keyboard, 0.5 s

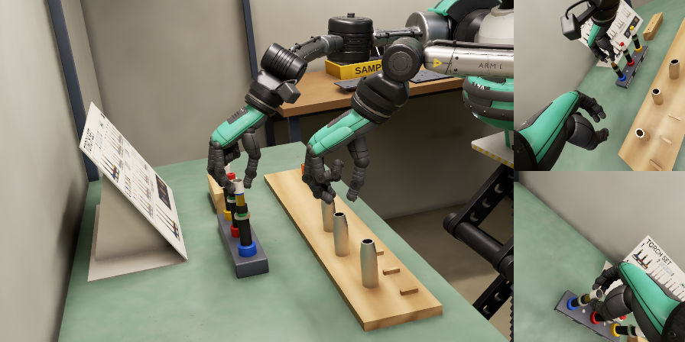R -79 366 1020, -3 100 3, -98 -2 -21, 14, tips 16 32 124, 24 61 125, 6 61 125, -10 43 56, -22 41 51. L 83 340 852, 1 100 -1, 95 -1 -32, 18, tips 15 -31 124, 24 -63 125, 7 -63 125, -10 -40 66, -22 -39 59. Base. Camera 519, -4 32 95, 99 12 0

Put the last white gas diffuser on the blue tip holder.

R> f12 x13 thumb -1 0 0
